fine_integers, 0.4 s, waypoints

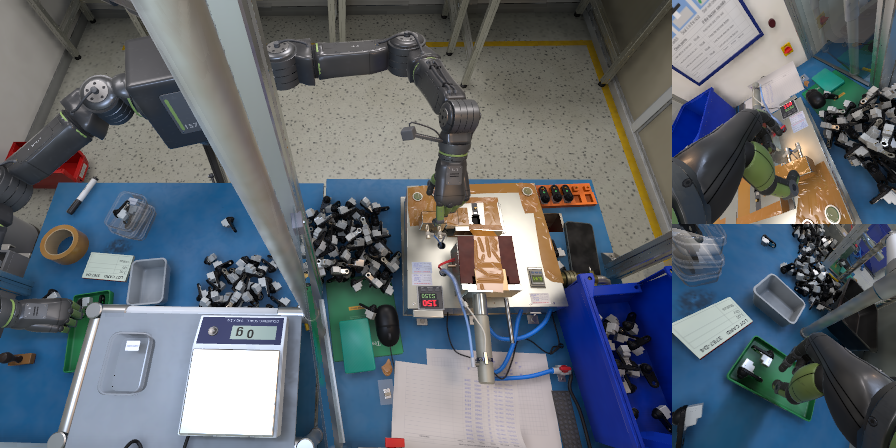R 486 -438 78, -4 -17 -98, 9 98 -17, 6, tips 15 32 125, 16 62 126, 6 44 74, -10 41 66, -22 39 60. L 484 487 210, -2 -9 -100, -98 18 0, 40, tips 16 -9 116, 15 -85 117, 7 -43 74, -10 -40 66, -21 -39 59. Base. Camera 829 193 1014, -41 7 -91, 24 97 -3
48558,-43786,7836,-1433,-30960,2695,566,1528,3208,12461,1564,6176,12590,620,4372,7426,-1027,4057,6609,-2174,3871,5973,48398,48744,20952,19717,-23531,900,4032,1566,-867,11597,1530,-8451,11726,651,-4346,7385,-957,-4006,6636,-2113,-3905,5946,0,0,0

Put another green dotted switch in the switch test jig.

45934,-44634,3830,-1665,-30982,3760,593,1526,3217,12461,1552,6167,12589,612,4370,7406,-1034,4033,6539,-2148,3866,5966,48295,48695,21007,19723,-23534,910,4022,1559,-847,11592,1533,-8400,11751,653,-4389,7312,-961,-4001,6625,-2092,-3899,5950,-4,7,-2
